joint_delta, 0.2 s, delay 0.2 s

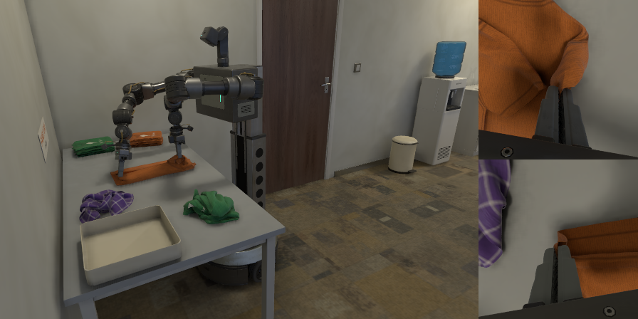R joints 84 13 -107 72 -47 -8 -22, 664 -61 834, 32 27 -91, -12 -94 -33, 3. L joints 96 -8 -112 112 -68 -2 18, 359 -11 870, 1 3 -100, 20 98 4, 3. Torso joints 735. Base. Camera 1129 1433 1454, -59 -72 -36, -77 64 -2

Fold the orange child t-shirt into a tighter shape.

R469568516528571534455497 L477434490430491508502497 B500500500
